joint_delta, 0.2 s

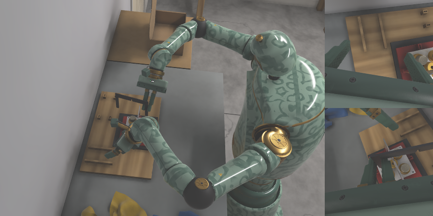R joints 102 26 -86 94 -91 59 -33, 534 53 172, 10 71 -69, 99 -15 -1, 11. L joints 110 49 -101 104 -127 67 25, 617 209 120, 54 -18 -82, -31 -95 0, 110. Torso joints 265. Camera 392 960 1234, 6 -65 -75, -99 -15 6

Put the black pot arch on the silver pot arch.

R473501505509532513413489
